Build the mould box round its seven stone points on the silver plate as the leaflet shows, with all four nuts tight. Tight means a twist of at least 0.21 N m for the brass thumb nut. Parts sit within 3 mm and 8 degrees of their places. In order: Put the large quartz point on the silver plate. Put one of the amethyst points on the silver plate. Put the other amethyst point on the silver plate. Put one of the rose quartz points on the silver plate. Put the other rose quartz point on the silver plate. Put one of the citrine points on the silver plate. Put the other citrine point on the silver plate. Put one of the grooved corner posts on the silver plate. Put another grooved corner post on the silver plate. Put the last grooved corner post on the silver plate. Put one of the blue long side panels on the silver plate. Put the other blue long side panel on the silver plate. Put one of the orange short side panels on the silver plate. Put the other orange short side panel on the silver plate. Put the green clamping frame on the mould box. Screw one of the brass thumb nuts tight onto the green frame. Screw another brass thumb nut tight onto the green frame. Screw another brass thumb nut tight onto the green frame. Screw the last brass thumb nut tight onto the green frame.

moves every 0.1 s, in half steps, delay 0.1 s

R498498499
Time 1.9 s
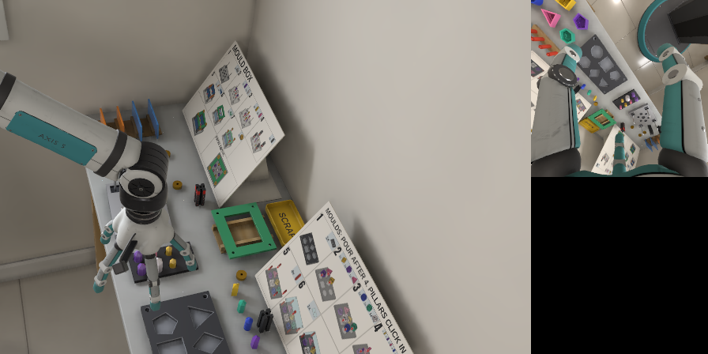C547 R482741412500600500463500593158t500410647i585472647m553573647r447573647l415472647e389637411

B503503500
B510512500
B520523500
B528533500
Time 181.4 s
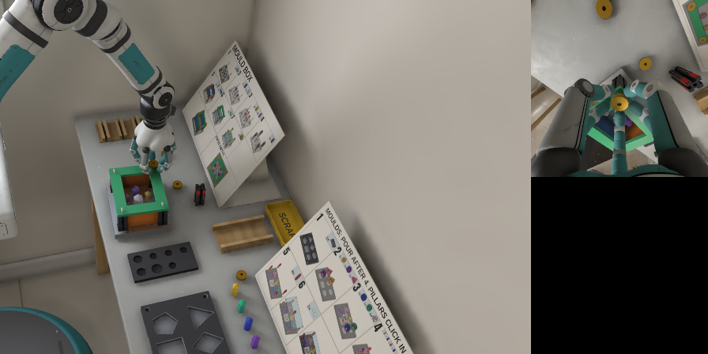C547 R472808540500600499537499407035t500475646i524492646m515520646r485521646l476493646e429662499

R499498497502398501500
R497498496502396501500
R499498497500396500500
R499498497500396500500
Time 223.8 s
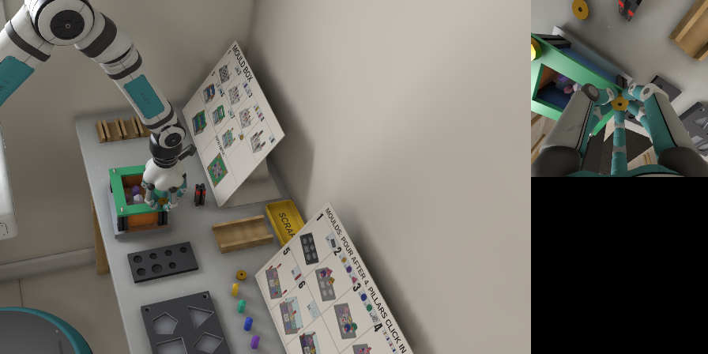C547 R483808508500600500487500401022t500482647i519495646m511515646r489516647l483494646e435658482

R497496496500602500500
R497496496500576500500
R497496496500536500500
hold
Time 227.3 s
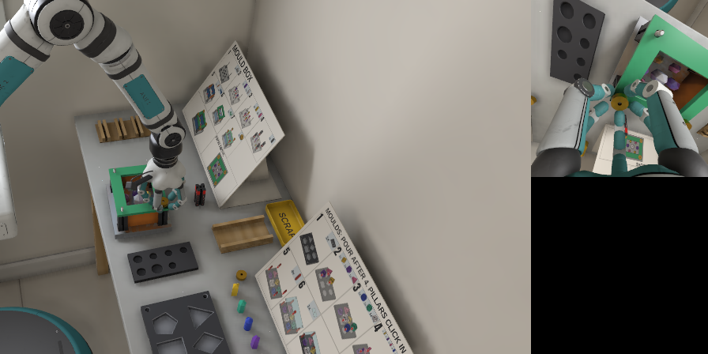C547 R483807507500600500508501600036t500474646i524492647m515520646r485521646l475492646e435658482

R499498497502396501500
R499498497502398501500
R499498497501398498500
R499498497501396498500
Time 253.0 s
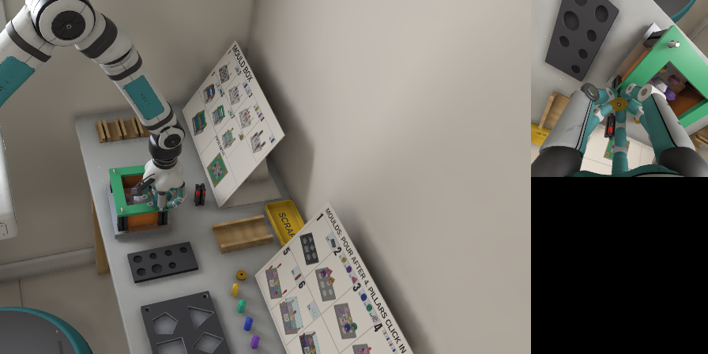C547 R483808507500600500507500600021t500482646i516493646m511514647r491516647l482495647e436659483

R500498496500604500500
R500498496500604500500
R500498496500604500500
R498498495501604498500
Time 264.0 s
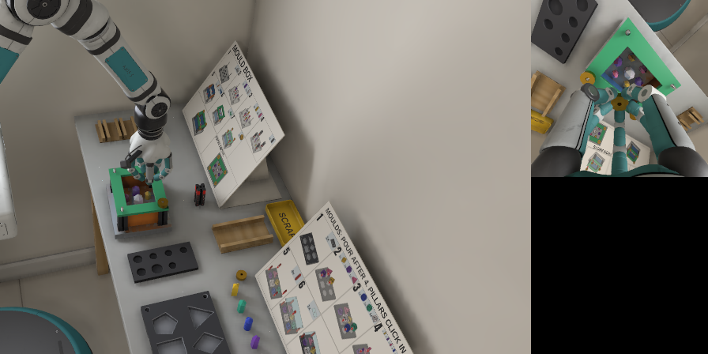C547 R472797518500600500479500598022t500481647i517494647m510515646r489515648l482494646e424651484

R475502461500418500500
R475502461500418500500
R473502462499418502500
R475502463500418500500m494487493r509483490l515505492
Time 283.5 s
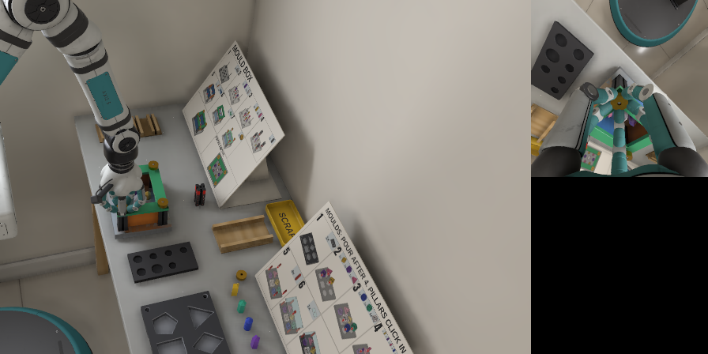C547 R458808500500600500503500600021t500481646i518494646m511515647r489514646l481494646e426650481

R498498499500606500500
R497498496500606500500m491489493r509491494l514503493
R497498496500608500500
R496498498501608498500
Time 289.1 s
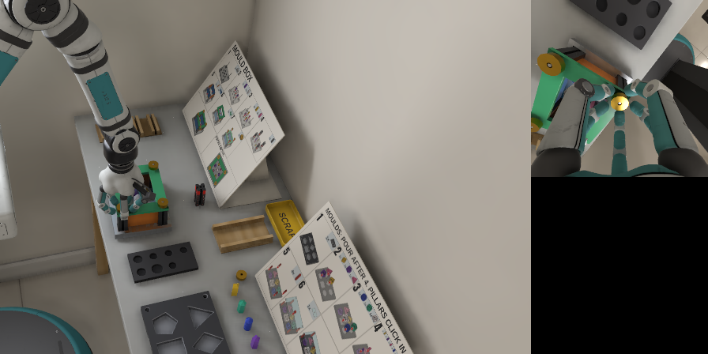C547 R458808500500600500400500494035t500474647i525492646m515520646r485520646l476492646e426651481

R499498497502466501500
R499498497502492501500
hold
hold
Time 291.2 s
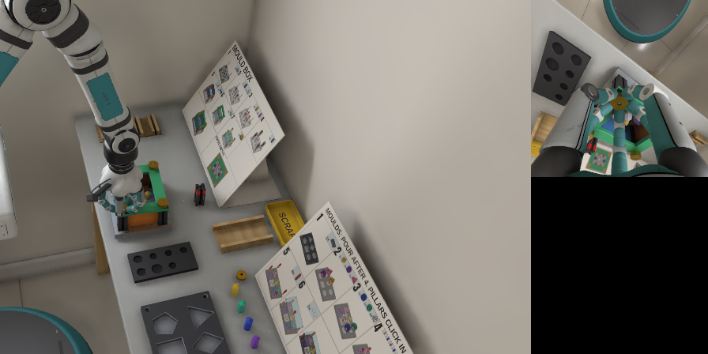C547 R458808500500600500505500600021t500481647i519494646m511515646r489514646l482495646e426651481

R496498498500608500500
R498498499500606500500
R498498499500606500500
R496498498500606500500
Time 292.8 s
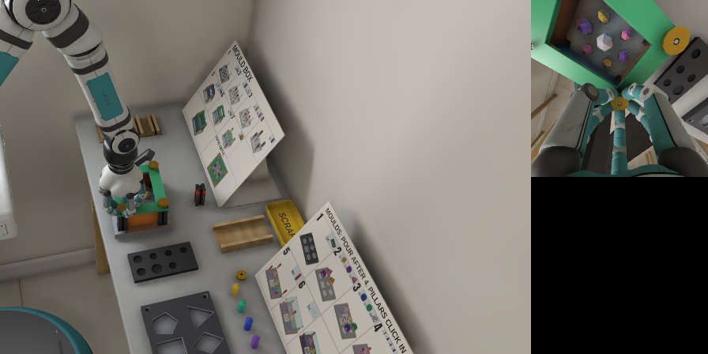C547 R458808500500600500489500401021t500482646i519494646m512515646r490515646l482496646e426651481

R498498499500602500500
R498498499500588500500
R499498497500550500500
hold
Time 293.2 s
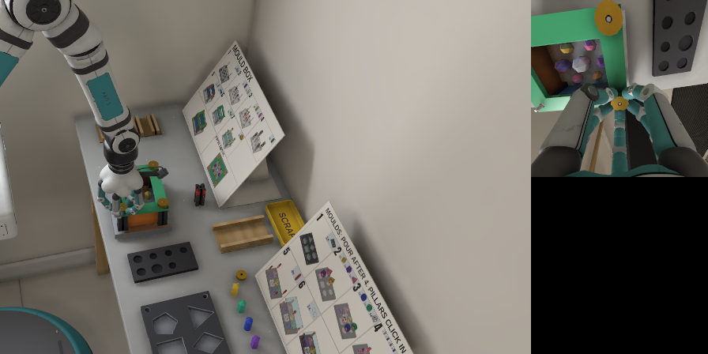C547 R458808500500600500429500429021t500482646i519494646m512515646r490515646l482496646e426651481

R498498499501502498500
hold
hold
Rt499507496i490502495m493494495r506492495l508501496
R499498497500496500500t500502499i498500499m498498499r501498499l502500499
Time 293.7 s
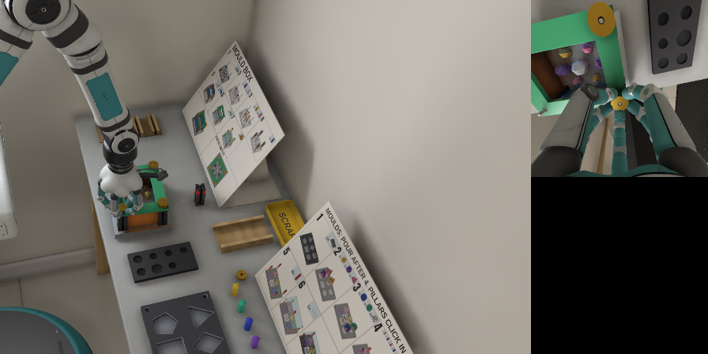C547 R458808500500600500427500431021t500482646i519494646m512515646r490515646l482496646e426651481

R499498497500488500500t500499500i501500500m500501500r500501500l499500500
R498498499500476500500m501501500r500501500
R498500499500444500500t500499500r500501500l499500500
R499500497500412500500i500499500m501500500
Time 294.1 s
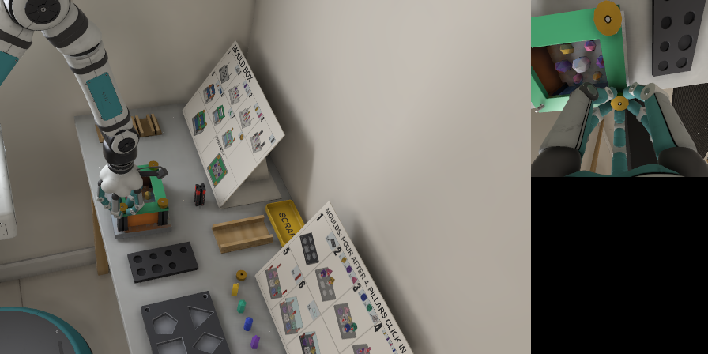C547 R458808500500600500438500421025t500480647i521495647m512517647r488516647l481495646e426651481

R499498497502398501500t500496500i503498500m502502500r498503500l496499500
R499498497502398501500t500495499i504497499m503504499r497505499l496498500
R499498497500398500500i503498499m503504499l496498500
R499498497500396500500t500498500i501499500m502503500r498503500l498498500
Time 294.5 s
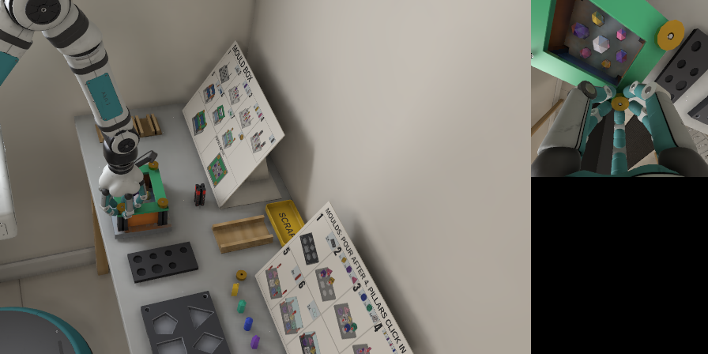C547 R458808500500600500499500400030t500477647i523493647m514519647r487518647l478495646e426651481

R499498497500396500500m500501500
R499498497500396500500l499499500
R499498497500396500500m499499500r500499500
R499500497500396500500
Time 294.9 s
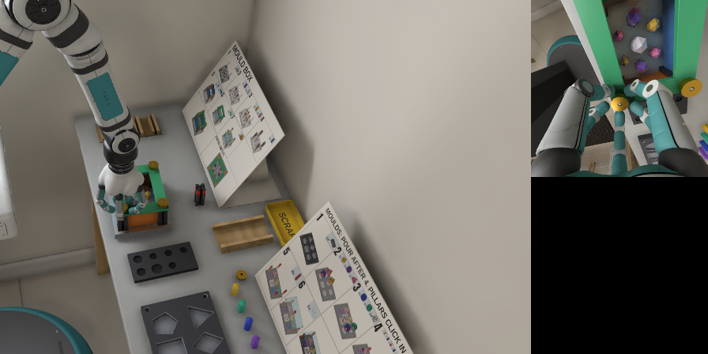C547 R458808500500600500577500436036t500475646i524492647m515521646r485521646l476493646e426651481

R499500497500396500500
R498498499500396500500
R498498499500398500500
R499498497500398500500
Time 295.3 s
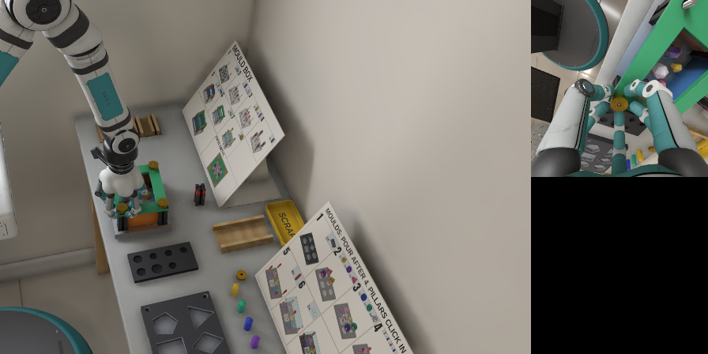C547 R458808500500600500600500508035t500475646i524492647m515520646r485520646l476493646e426651481

R499498497500396500500
R499498497500396500500
R497498496500396500500
R499498497500396500500
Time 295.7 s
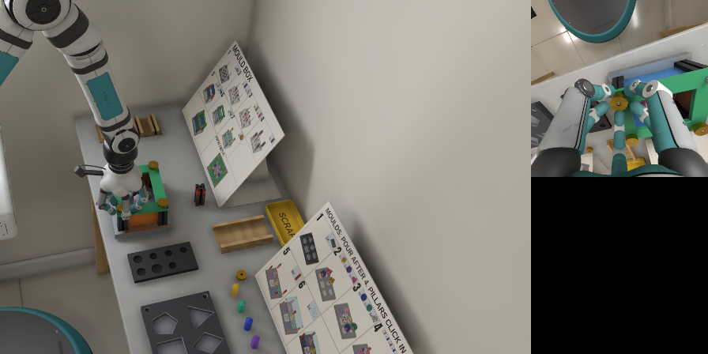C547 R458808500500600500572500569035t500475646i524492647m515520646r485520646l476493646e426651481

R499498497500396500500
R499498497500396500500
R499498497500398500500
R499498497500398500500
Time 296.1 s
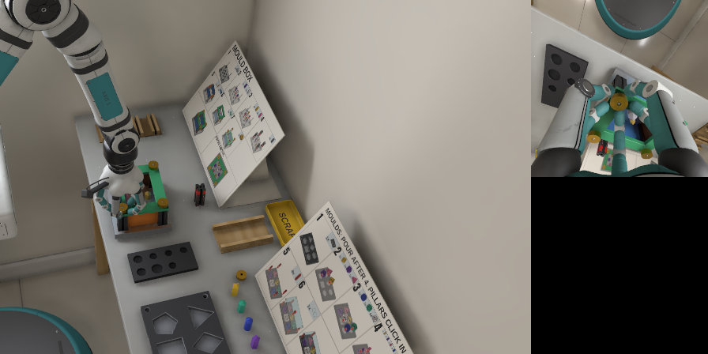C547 R458808500500600500492500600035t500475646i524492647m515520646r485520646l476493646e426651481

R499500497500396500500
R497500496500396500500
R497498496500396500500
R499498497500396500500
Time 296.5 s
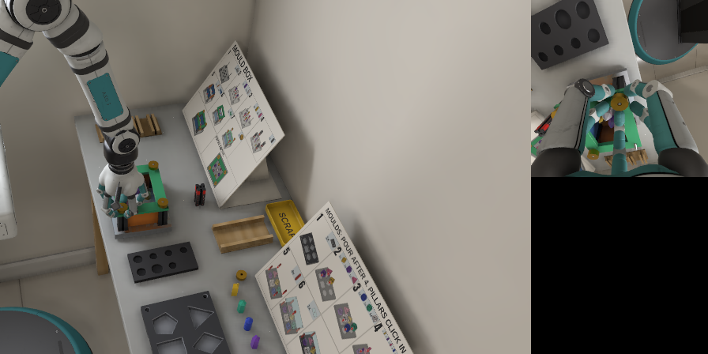C547 R458809500500600500424500565035t500475646i524492647m515520646r485520646l476493646e426651481

R498498499500398500500
R498498499500428500500
R499498497500470500500
hold
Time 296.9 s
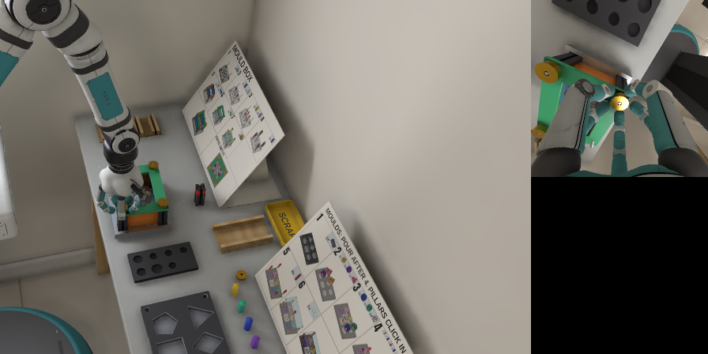C547 R458808500500600500400500510035t500475646i524492647m515520646r485520646l476493646e426651481

hold
Ri499500500l501500500
Rt500504500i496501500m498497500r502497500l504501500
R499498497500502500500t500505500i495502500r503497500l505501500
R499498497500508500500t500505500i495502500m498497500r503497500l505501500
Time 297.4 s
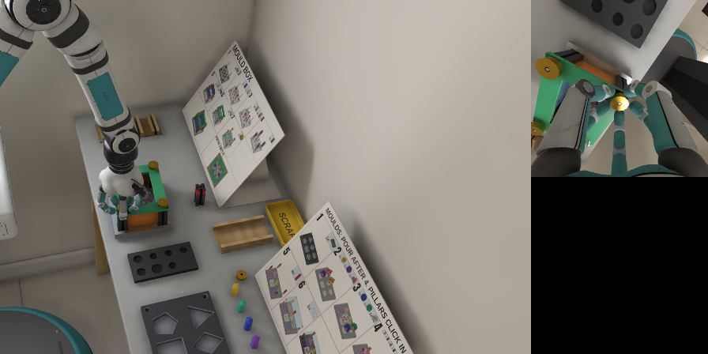C547 R458808500500600500400500510032t500476647i522493647m514519646r486519646l477493647e426651481

R499498497501522498500t500505500i495502500m497496500r503496500l505501500
R498498499501542498500t500505500i495502500l505502500
R498498499500570500500t500499500i499500499m500500501r503496500l505502500
R497500496502592501500t500503498i495502497m497497498r502497498l504501498
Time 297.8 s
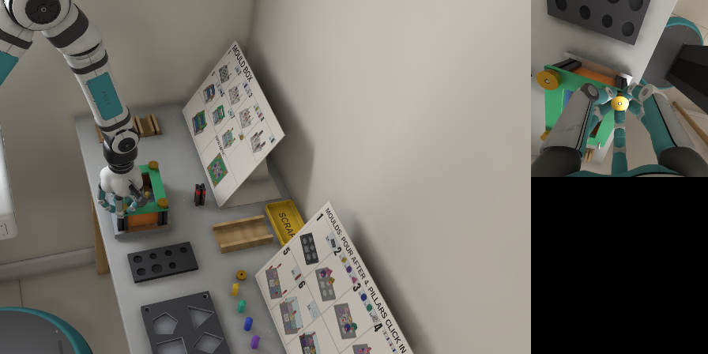C547 R458808500500600500406501533025t500480648i519494648m513517647r489516647l482494647e426651481

R497500496502602501500t500510495i487505492m492490493r506491494l511503493
R497500496500604500500t500516492i480508488m488484488r510485489l518505488
R496498498500604500500t500517491i478508487m488483488r511483488l521506487
R496498498500604500500
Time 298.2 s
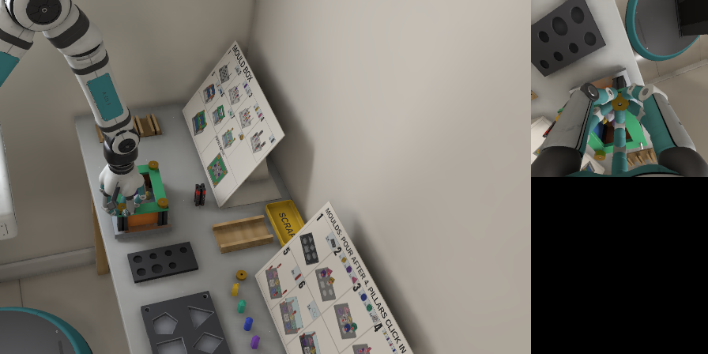C547 R458809500500600500463500593022t500481647i518494646m510516646r490515646l483494646e426651481

R498498499500604500500m490483489r511484489l519507488
R498496499500604500500m491482489
R498496499500604500500
R498498499502604501500
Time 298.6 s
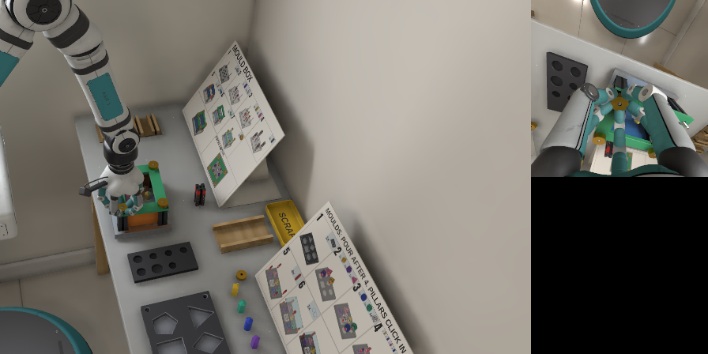C547 R458809500500600499531500595022t500481646i517494646m510516646r489515646l483494646e426651481

R498498499502604501500
R498496499500604500500
R498496499500604500500
R498498499500604500500
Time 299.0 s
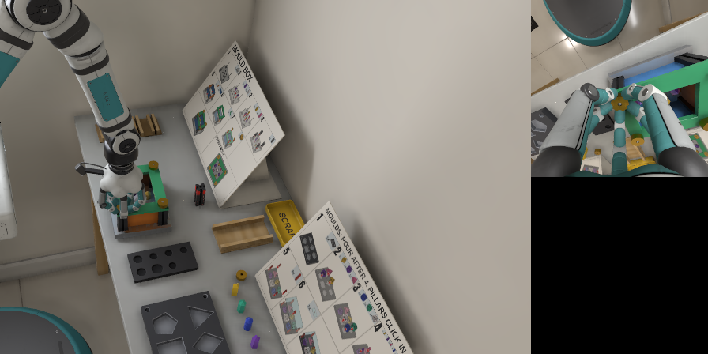C547 R458809500500600500589501546022t500482646i517494646m510516646r490515646l483494646e426651481

R498496499501604498500
R498496499501604498500m492481489
R498496499500604500500
R500496500500604500500
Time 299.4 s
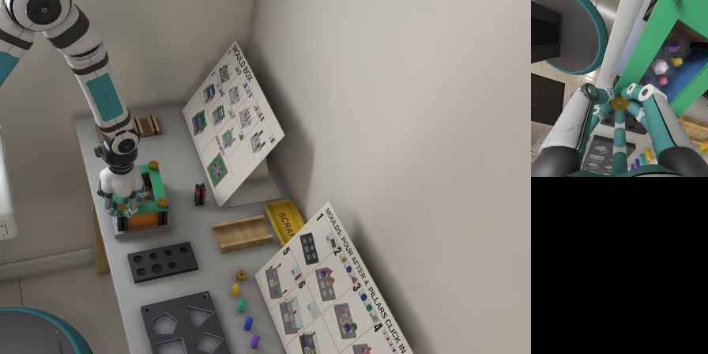C547 R458809499500600500595500470022t500482646i518494647m511516646r490515646l483495646e426651481

R500496500500604500500
R500496500501606498500
R500496500501606498500m489482488r508481488l519504488
R498496499500604500500i481511487m488484488r506480488l520501488
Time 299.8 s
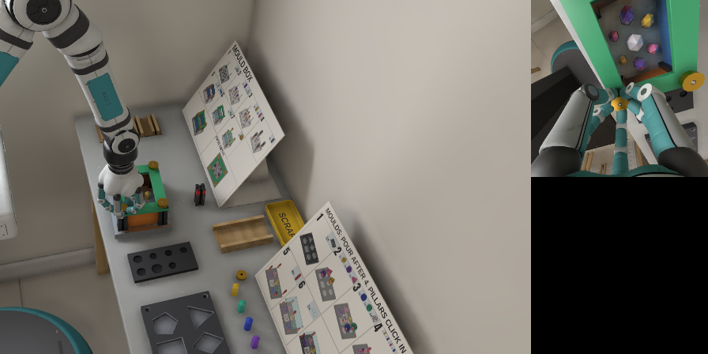C547 R458809500500600500537500407022t500482646i516490646m514513646r494518646l482499646e426651481

R499496497500604500500i482514488m486486489r504478488l521498489
R499496497500602500500i483515488m485486489r503477489l521496489
R499496497500590500500i483516488m485487489r502477489
R499496497500578500500i483517487m484488489r501476488l522495489
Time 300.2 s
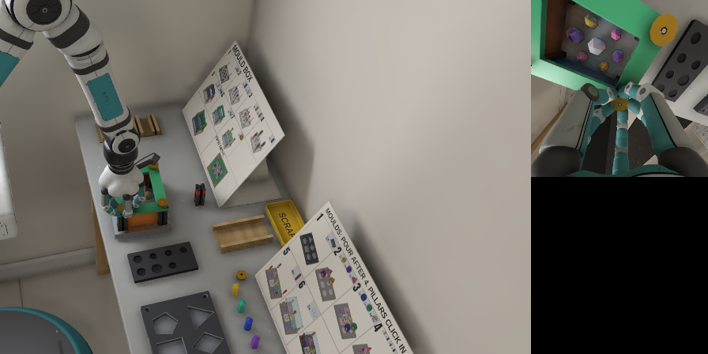C547 R458809500500600500465500406021t500482646i515490646m515512646r494518646l483499646e426651481

R498496499500574500500i484519487m483489489l522493488
R499496497500568500500
R499496497500542500500i484522487m481490489r501476488l522491489
Ri485523487m479491489r505480488l522489489
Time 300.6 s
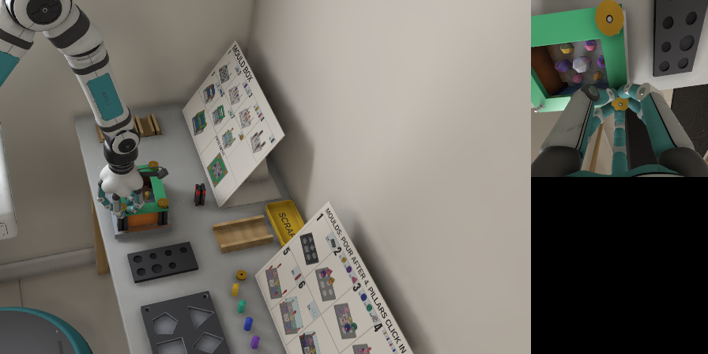C547 R458809500500600500429500430021t500483646i515489646m516511646r489514646l483499645e426651481

hold
Rm478492488r506480488l523488488
Rt500511494i486515490m485491491r507486492l518495491
Rt500504499i495505498m494498498r502495498l506498498
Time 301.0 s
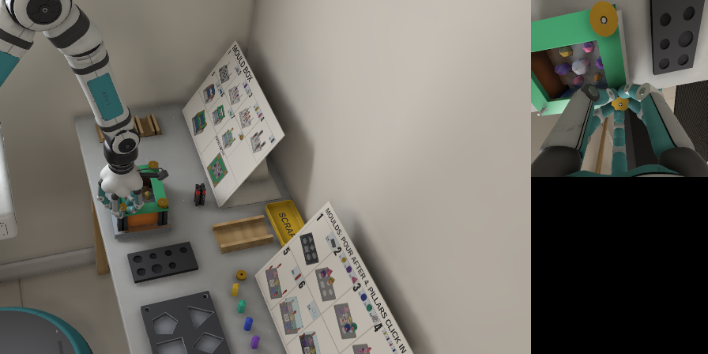C547 R458809500500600500429500430021t500483646i515489646m516512646r489514646l483498646e426651481

Rt500499500i501500500m501500500r499500500l500501500
Rm500501500r499500500l499500500
Rt500499499r499500499
Ri501501499m500501499r499500499l500498499
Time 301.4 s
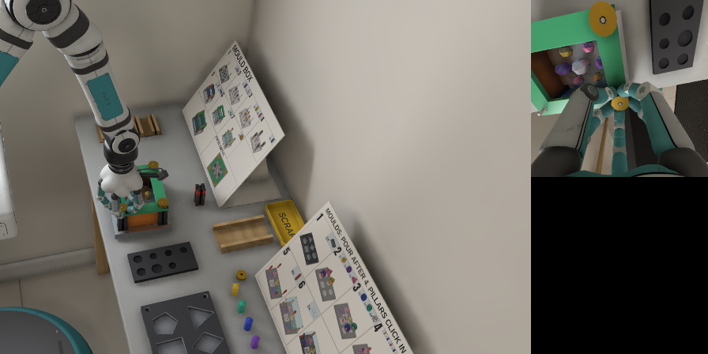C547 R458808500500600500428500431025t500480647i516487647m517513646r488516646l481499646e426651481

Rt500498499i503501499m501503499r498502499l498498499
Rt500493500i509501500m502507500r496506500l493495500
Rt500492500i510501500m501508501l492493500
Rt500495501i508503501m499506501l495494501
R499494497i503503501m498504501r499502501
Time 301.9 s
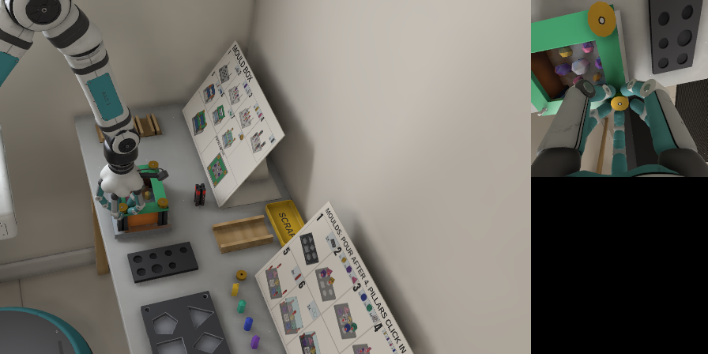C547 R458808500500600500428500431037t500473646i524488646m518519646r485521646l475494646e426651481

R501476498501498498500
R507460495501492498500
R533466486500466500500
R560486478499438502500
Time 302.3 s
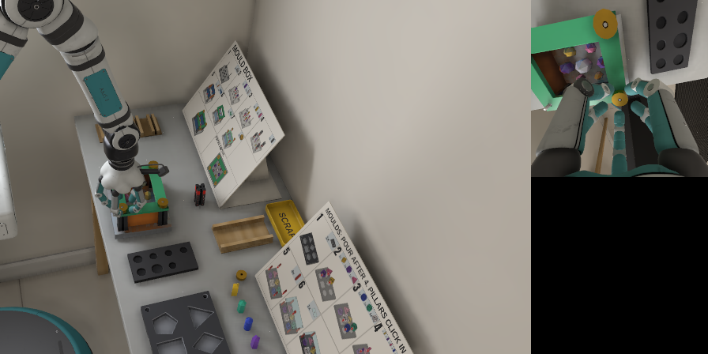C547 R459804500501600500430501429039t500473647i526491647m516522647r484522647l474492646e423648478

R578504474500422500500
R583514473500416500500
R582518472500414500500
R582518472500412500500
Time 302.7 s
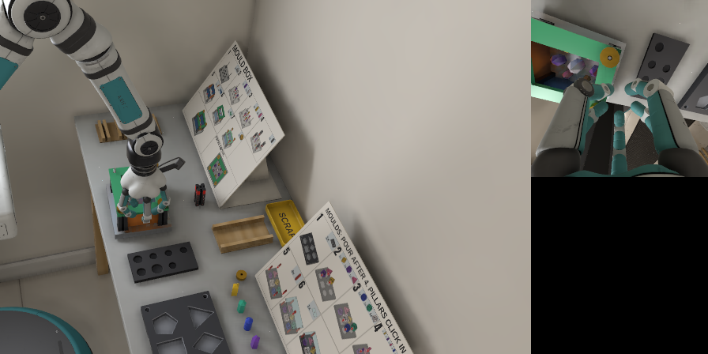C547 R474804495500600500476500403039t500473647i526491647m516522647r484522647l474492646e430651475

R582516472501414498500
R582516472501414498500
R582516472501414498500
R582518472501414498500
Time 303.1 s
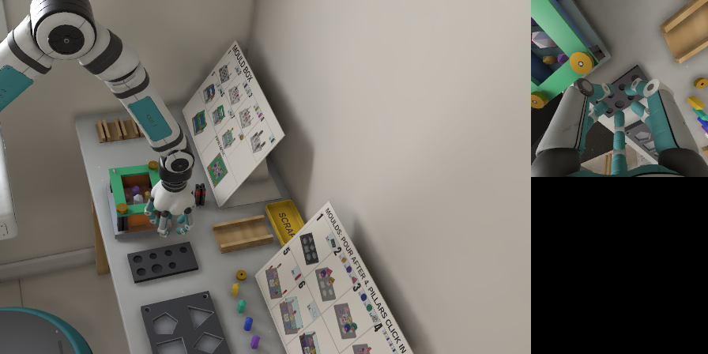C547 R494808488499600500547501412039t500473647i526491647m516522647r484522647l474492646e443661472

R581518474499414497500
R579516473498414499500
R581516474500414500500
R582516472501414498500
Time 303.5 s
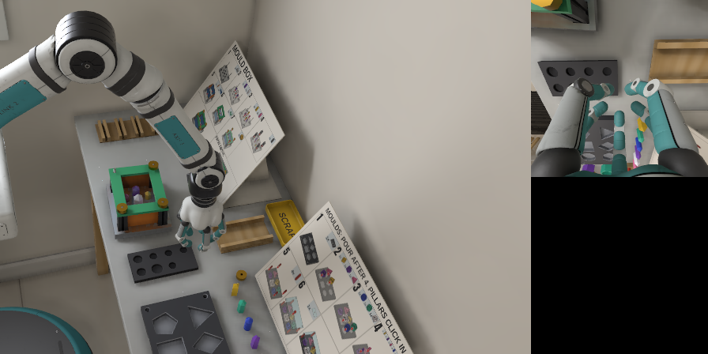C547 R510812483499600500587500451039t500473647i526491647m516522647r484522647l474492646e450668469

R582516472501414498500
R581516474501414498500
R575516475501418498500
R567516477499428497500
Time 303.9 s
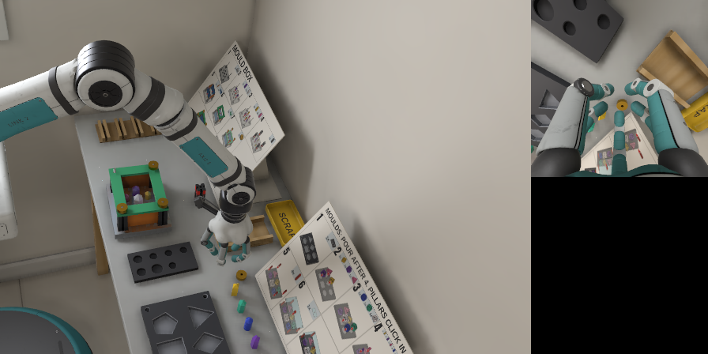C547 R530817476499600501598501522039t500473647i526491647m516522647r484522647l474492646e460683465

R545522484498452499500
R522528494498474499500
R505518498
R500504500501498498500
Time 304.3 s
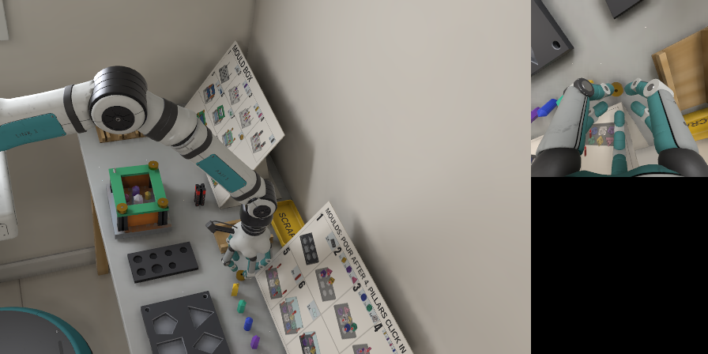C547 R539821474499600500586501550039t500473647i526491647m516522647r484522647l474492646e463690464

R498498499
hold
R496500498
R495516493500498500500
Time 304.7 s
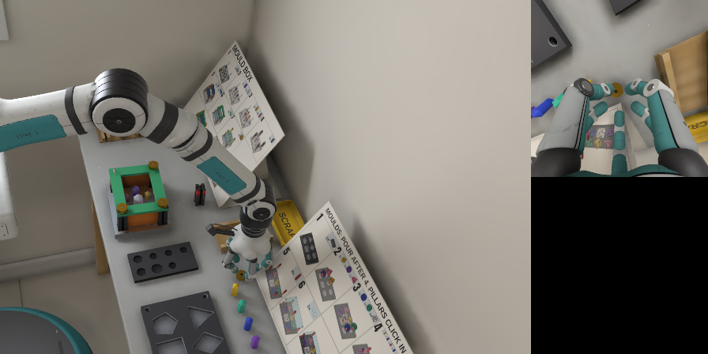C547 R539822474500600500586500551039t500473647i526491647m516522647r484522647l474492646e464691464

R492532489
R494536490500498500500
R496530495
R496516498
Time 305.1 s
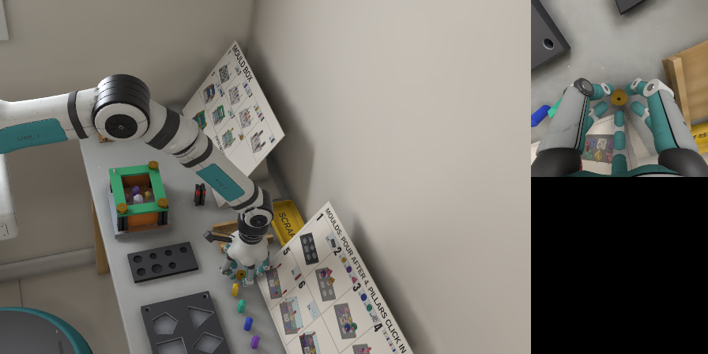C547 R538828472499600500585501552039t500473647i526491647m516522647r484522647l474492646e465694464

hold
hold
Rt500502500i497501500m499499500r501499500l501500500
Rt500506500i494502500m497496500r503497500l504501500
hold
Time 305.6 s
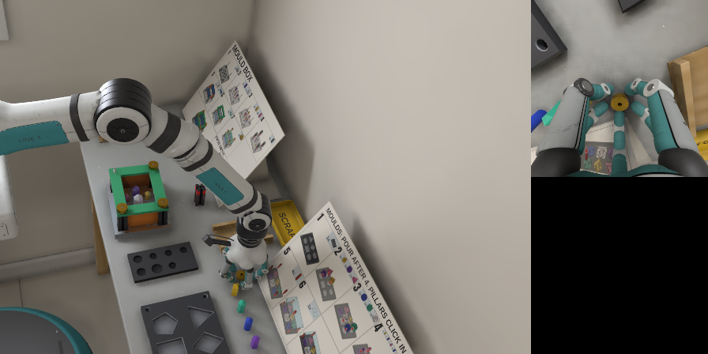C547 R538830472500600500585500552038t500473647i526491647m516522647r484521646l474492646e466696464

Rt500506500i494502499m497496500r503496500l504502500
Rt500506500i494502499m497496500r503496500l505502500
Rt500506500i495502500m497496500r503496500
Rt500501500i495502500m498498500r503496500l505501500
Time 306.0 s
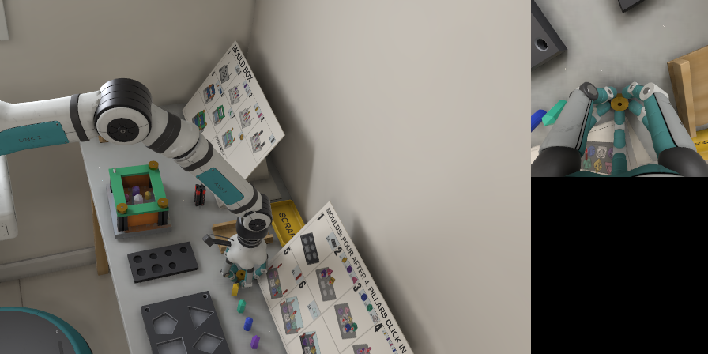C547 R538830472500600500585500552027t500480647i519493647m513518647r487517647l478493647e465696464

Rt500500499i500500499m500500499r500500499l505501500
Rr500500499l503501500
Rt500508497i492503496m495493496r505494496l505502497
R498500499t500512495i486505494m491488494r508489494l510504494
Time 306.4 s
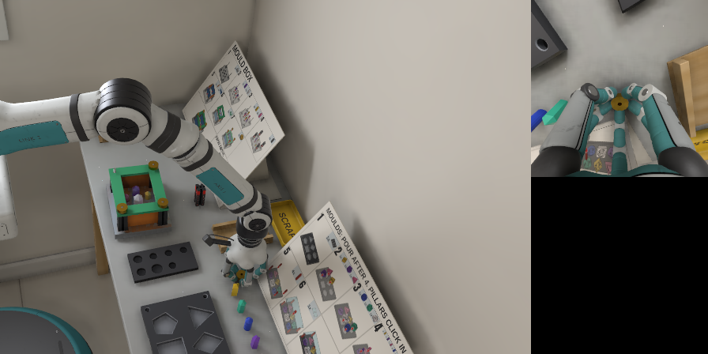C547 R538830472500600500585500552026t500480647i519494647m513518647r488517647l482494647e465696464

hold
R498494499
R498478499i487503493m492488493r508489493l510504494
R496456500501498498500
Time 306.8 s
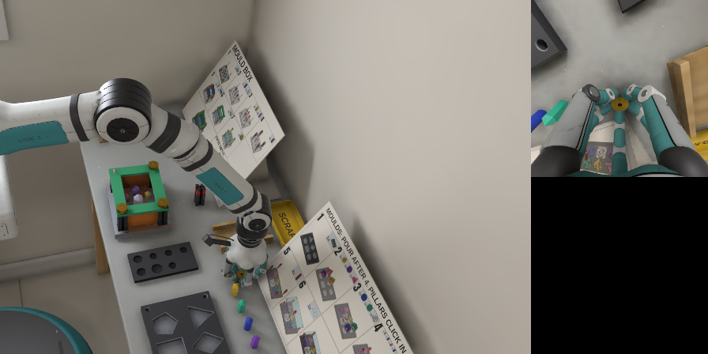C547 R538830472500600500585501552023t500483647i517495647m512517647r488516647l482494646e465696464

R485436507500486500500r509489493
R469428519500470500500
R444440535500448500500t500510495i486503493m492487493r509488493l511505494
R426458548500428500500i486504492m491487492r510488493l512505493
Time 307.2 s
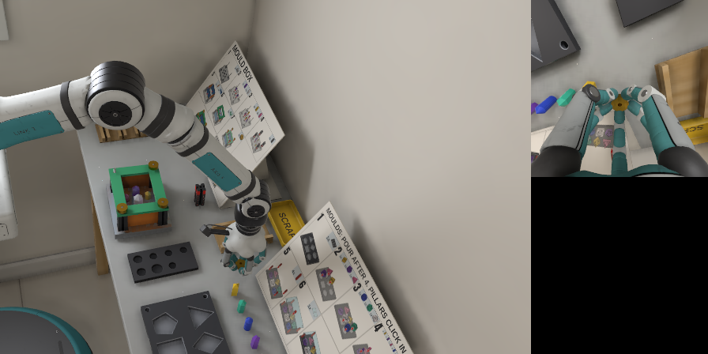C547 R535818474500600500579500562023t500483647i517495647m512517647r488516647l482494646e461685464

R419466552500420500500t500511495i485504492m491486492r510487492
R418468553499420502500t500512494i483504491m490485491r511486491l514506492
R417468552499420502500
R417468552500420500500
